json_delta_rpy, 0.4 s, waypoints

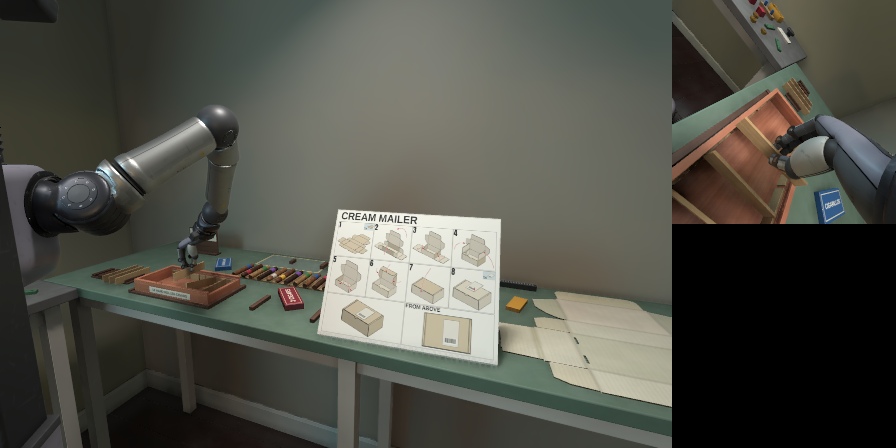R 413 -225 73, 0 0 -100, 49 87 0, 0, tips 12 33 104, 20 45 105, 5 45 105, -8 36 47. Base. Camera -627 -513 411, 97 -14 -20, -14 -99 1

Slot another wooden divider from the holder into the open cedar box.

{"arm": {"position": {"x": 3.6, "y": -3.2, "z": -10.8}, "rotation": {"roll": 5.0, "pitch": 1.8, "yaw": -1.0}, "thumb": {"thumb_x": 0.9, "thumb_y": 8.4, "thumb_z": -2.8}, "index": {"index_x": -1.2, "index_y": -3.8, "index_z": -1.7}, "middle": {"middle_x": -0.7, "middle_y": -3.5, "middle_z": -1.9}, "ring": {"ring_x": 0.0, "ring_y": -0.7, "ring_z": 0.7}}, "base": {"forward": -0.2, "left": -0.1, "turn_left": 0.0}}
